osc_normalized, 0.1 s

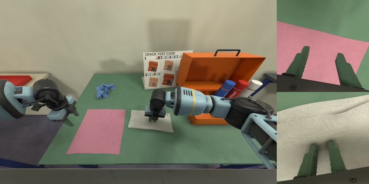R 447 -90 14, 2 2 -100, -8 -100 -2, 21. L 399 344 104, 0 0 -100, 100 -1 0, 49. Base. Head 0 44. Camera 148 0 549, 72 0 -70, 0 -100 0

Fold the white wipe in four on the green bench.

[0.000, 0.015, 0.000, 0.000, 0.000, 0.000, 0.32, 0.000, 0.000, 0.000, 0.000, 0.000, 0.000, 0.10, 0.000, 0.000, 0.000, 0.000, 0.000]
